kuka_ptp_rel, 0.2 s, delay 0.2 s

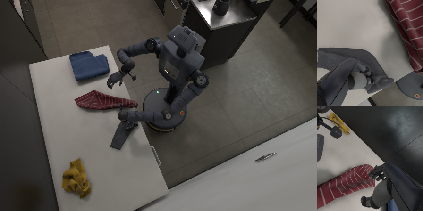R joints 27 46 -23 142 22 -109 54, 452 -259 963, 16 -7 -98, 96 -24 17, 61, tips 15 9 124, 21 85 126, 4 85 125, -13 86 122, -28 88 109. L joints 65 -2 -64 51 57 -101 22, 533 -3 819, -65 30 -70, -64 30 71, 0, tips 16 -44 125, 22 -55 127, 3 -48 125, -13 -47 122, -28 -49 109. Torso joints 660. Base. Camera 875 380 2252, -38 -20 -90, -67 74 11

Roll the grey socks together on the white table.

R: GRIP(60.6)
L: PTP_REL {A1 -0.02, A2 -0.04, A3 0.05, A4 -0.08, A5 -0.06, A6 0.01, A7 -0.05}
